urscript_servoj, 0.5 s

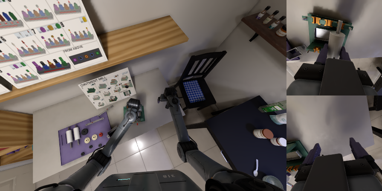R joints 6 -1 -5 86 0 -92 5, 469 -208 117, 0 0 -100, 0 -100 0, 94. L joints 3 1 -37 96 21 -98 19, 388 44 146, 0 0 -100, 5 -100 0, 39. Torso joints 632. Base. Camera 216 -4 940, 36 -2 -93, -6 -100 0
servoj([0.1089, -0.0090, -0.0885, 1.5032, -0.0045, -1.6122, 0.0936]) # right
rq_move(0) # right
servoj([0.0575, 0.0238, -0.6418, 1.6687, 0.3714, -1.7112, 0.3250]) # left
rq_move(149) # left
set_torso([0.632])
set_base([0.000, 0.000, 0.0000])

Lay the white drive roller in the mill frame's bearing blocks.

servoj([0.1096, -0.0099, -0.0875, 1.5021, -0.0048, -1.6120, 0.0928]) # right
servoj([0.0573, -0.0135, -0.6329, 1.5700, 0.3611, -1.6285, 0.3162]) # left
rq_move(255) # left
